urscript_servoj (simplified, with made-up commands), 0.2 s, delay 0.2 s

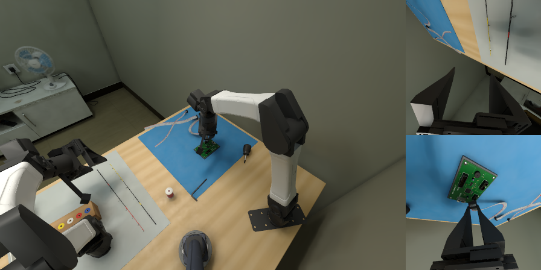R joints 32 20 94 48 107 45, 409 -100 59, 39 -9 -92, 25 97 2, 16. L joints -35 -32 142 36 48 -2, 297 328 109, 73 -31 -61, -9 84 -53, 75. Camera -82 -11 642, 66 -9 -75, -14 -99 0
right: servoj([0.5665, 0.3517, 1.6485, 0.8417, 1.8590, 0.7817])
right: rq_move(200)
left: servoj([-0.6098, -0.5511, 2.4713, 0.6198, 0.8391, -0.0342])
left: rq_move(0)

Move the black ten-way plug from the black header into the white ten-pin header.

right: servoj([0.5601, 0.3868, 1.6034, 0.9363, 1.9568, 1.0460])
right: rq_move(234)
